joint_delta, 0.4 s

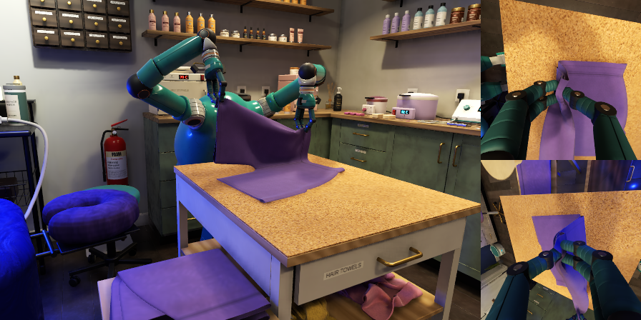R joints 155 101 -72 113 -76 107 55, 464 -341 1055, 43 -6 -90, -89 14 -44, 0, tips 0 -7 143, 12 8 145, -12 7 145. L joints 155 55 -97 91 -59 89 57, 518 68 929, 1 1 -100, 99 -14 1, 2, tips 0 9 143, 12 -10 145, -12 -9 145. Torso joints 269. Base. Camera 1381 -1033 1102, -74 64 -22, 65 76 1

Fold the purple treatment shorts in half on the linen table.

R515533524549534532542500t500516491i500486494m500487494 L517503496540514490509498t500483491i500514494m500513494 B522490519
